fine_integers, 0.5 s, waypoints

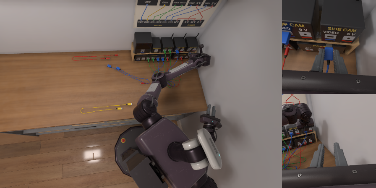R 489 0 259, 83 55 -9, 56 -83 0, 20. L 739 399 160, 35 61 -71, 87 -50 0, 19. Base. Camera -116 165 1149, 29 19 -94, 79 -60 12
48933,2,25939,-19740,-6053,-18141,2025,73871,39856,15989,-22462,-12990,-9294,1869,0,0,0

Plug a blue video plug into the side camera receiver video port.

48921,-1,25948,-19734,-6062,-18144,2025,74465,40716,15956,-22494,-12954,-9353,0,-5,7,-1
